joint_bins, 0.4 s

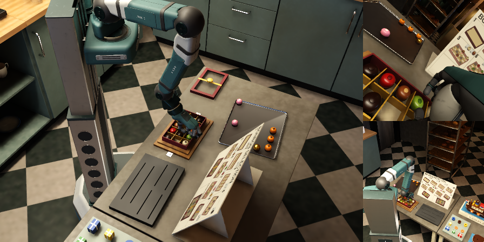R joints 36 75 128 -60 0, 350 -193 44, 0 0 -100, 81 -59 0, 19, tips 17 23 107, 18 69 108, 6 44 67. Torso joints 860. Base. Camera 228 -1265 1231, 6 70 -71, 100 -6 2

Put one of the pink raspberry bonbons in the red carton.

128 126 130 128 128 52 128 128 128 128 127 127 128 127 133 128 128 128 128
